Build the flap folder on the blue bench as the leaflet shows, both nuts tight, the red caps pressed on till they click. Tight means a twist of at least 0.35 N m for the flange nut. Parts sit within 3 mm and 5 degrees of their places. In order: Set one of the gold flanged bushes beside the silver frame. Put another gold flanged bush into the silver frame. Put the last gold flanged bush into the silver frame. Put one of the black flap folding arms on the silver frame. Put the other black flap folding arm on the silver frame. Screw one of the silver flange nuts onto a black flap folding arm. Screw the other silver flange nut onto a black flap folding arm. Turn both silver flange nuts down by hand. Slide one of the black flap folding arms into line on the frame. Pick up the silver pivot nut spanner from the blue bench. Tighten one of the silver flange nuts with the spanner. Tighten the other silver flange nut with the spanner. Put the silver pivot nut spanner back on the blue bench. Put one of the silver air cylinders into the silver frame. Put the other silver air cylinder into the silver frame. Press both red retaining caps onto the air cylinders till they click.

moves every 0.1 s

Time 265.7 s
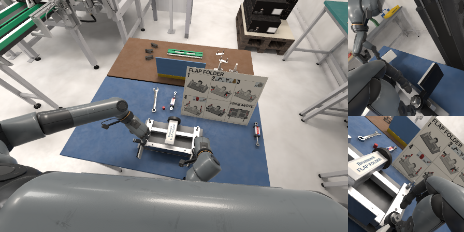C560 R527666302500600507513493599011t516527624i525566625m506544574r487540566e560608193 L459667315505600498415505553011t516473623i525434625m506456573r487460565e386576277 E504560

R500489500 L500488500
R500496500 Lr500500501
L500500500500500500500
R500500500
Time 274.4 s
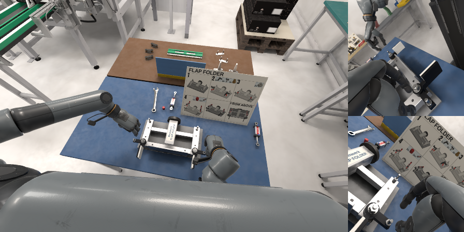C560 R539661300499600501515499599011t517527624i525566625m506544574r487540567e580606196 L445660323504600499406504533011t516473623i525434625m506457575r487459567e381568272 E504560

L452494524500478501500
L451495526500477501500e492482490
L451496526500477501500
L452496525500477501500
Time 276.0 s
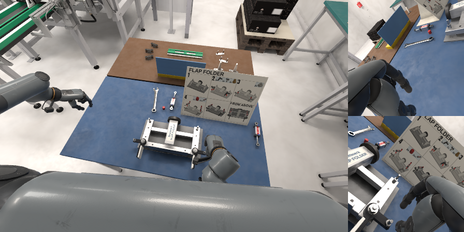C560 R539660300499600501515499599011t517527624i525566625m506544574r487540567e580606196 L380655356500600500426500433011t516473623i525434625m506457575r487459567e378561269 E504560

hold
hold
Lt500504501i500495501
Lt500516502i501482502
Lt501529501i503469500
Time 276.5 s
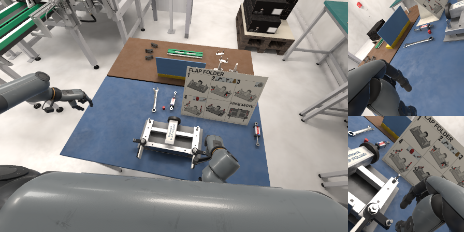C560 R539660300499600501515499599011t517527624i525566625m506544574r487540567e580606196 L380655356500600501426500433021t516479624i526426627m506457575r487459567e378561269 E504560

L500499500t501533498i503469497
Lt501524496i502480496
Lt500512497
L500500500
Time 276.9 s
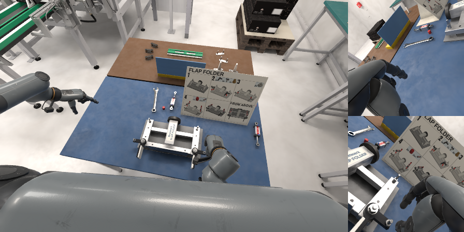C560 R539660300499600501515499599011t517527624i525566625m506544574r487540567e580606196 L380655356500600501426500433067t517510623i529396624m506457575r487459567e378561269 E504560

hold
Lt500501500
B500500496
B500500486
B500500471
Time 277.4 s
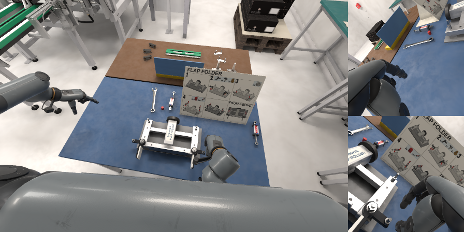C560 R539660300499600501515499599011t517527624i525566625m506544574r487540567e581606197 L380655356500600501426500433071t517513622i529395624m506457575r487459567e378561268 E504560

L502500501 B500500457
R502501500 L503500502499501500500 B500500445
B500500436
B500500430
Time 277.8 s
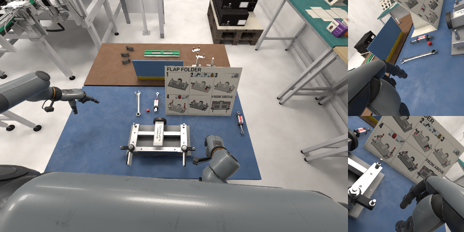C560 R539661300499600501515499599011t517527624i525566625m506544574r487540567e580605196 L380655357500600500425500433071t517513622i529395624m506457575r487459567e378561269 E504560

L501500500 B500500427
B500500426
B499500429
B499500436
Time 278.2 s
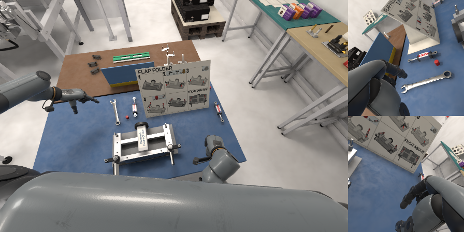C560 R539661300499600501515499599011t517527624i525566625m506544574r487540567e581605198 L380655357500600500425500433071t517513622i529395624m506457575r487459567e377561267 E504560

B500500445
L499499499 B500500457
B499500471
L498500498 B499500486
